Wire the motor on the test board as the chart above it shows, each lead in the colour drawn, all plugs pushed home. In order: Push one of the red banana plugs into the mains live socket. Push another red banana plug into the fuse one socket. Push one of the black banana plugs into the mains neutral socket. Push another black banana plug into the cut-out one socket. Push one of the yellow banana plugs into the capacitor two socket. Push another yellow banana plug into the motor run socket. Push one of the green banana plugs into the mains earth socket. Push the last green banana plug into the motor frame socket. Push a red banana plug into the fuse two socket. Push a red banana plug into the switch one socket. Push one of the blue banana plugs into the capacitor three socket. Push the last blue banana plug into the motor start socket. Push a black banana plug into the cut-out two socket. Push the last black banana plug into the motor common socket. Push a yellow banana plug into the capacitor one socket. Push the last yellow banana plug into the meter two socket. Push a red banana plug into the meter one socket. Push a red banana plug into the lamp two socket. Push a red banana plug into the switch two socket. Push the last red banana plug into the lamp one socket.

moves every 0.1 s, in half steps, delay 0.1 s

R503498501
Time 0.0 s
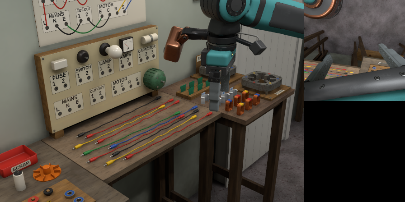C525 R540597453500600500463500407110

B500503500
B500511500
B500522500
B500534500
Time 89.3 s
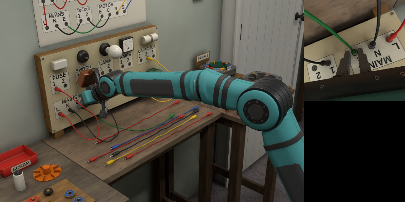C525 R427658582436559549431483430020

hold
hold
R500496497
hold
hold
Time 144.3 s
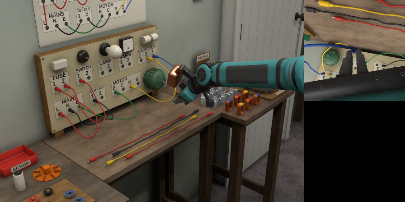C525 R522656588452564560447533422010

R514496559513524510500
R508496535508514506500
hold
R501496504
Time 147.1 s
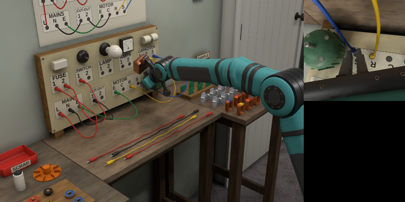C525 R488658635458557571434534433010

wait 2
R497494500
R494492503
R491490506
R490492507
R490494507
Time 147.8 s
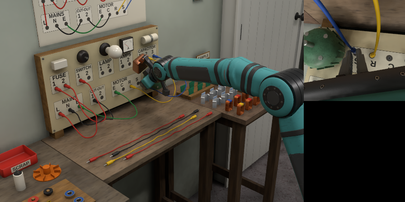C525 R487658636458557571434534433010

R490496507
R490496507
R490496507
R490496507501500501500
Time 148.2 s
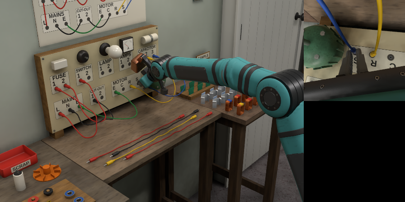C525 R485658637458557571434534433010

R490496510503498503500
R490498510
R490498510504498504500
R487498513
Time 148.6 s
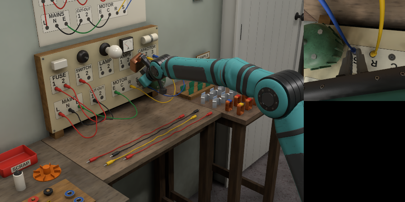C525 R484658639458557571434534433010

R486498514
hold
R490498510
hold
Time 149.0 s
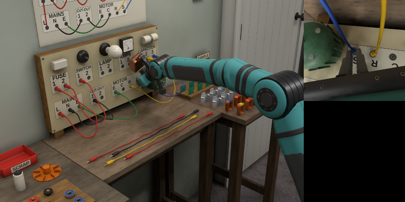C525 R483658639457556571434534433010

hold
R496496504501500501500
R499496499
R500494497
R500496497501500501510
R500494497500500500509
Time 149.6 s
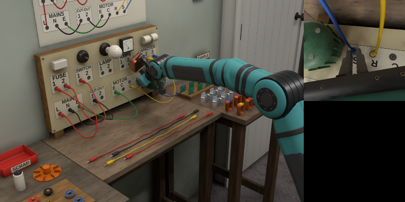C525 R483658639458556571434534433010

hold
hold
R503496497
hold
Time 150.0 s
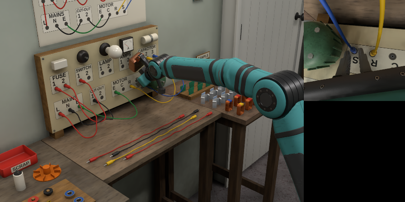C525 R483657639458557571434534433019

hold
hold
R504492493
R509484486
R521466470500498500500
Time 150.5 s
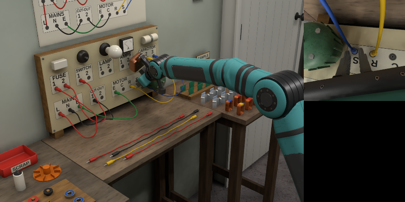C525 R484657639458557571434534433019

R534446458
R547428445500496500500
R554418438500494500500
R557414436500492500500
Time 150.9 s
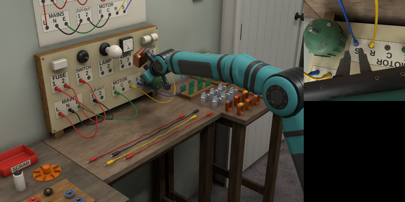C525 R489649632457556570435534432019

R560414435499490499500
R563410430499486499500
R569412421496482498500
R571418407494474500500
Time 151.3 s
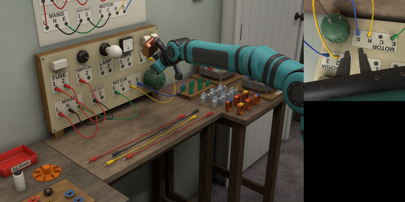C525 R499635621453557567439534428019

R566432394493468498500
R554466389491458494500
R537500386488452493497
R517542386487446494500
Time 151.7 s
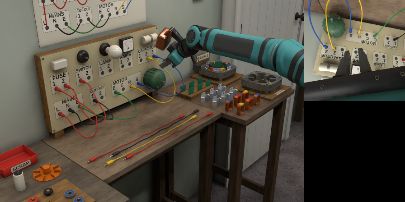C525 R510625604442560554455532417019

R498570385486442494500
R482588387486440492500
R466596391486438494500
R453600393485438495500
